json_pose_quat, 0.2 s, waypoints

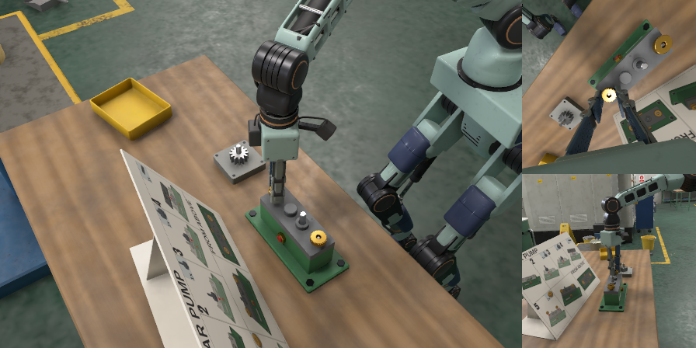R 629 72 105, 1 -1 -100, 39 92 -1, 28. Camera 926 619 840, -29 -60 -75, -89 45 -1
{"arm": {"position": [0.629, 0.072, 0.105], "rotation": [0.004, 0.199, 0.980, -0.005], "gripper": 0.028}}

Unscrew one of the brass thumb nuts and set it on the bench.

{"arm": {"rotation": [0.003, 0.202, 0.979, -0.009], "gripper": 0.000}}
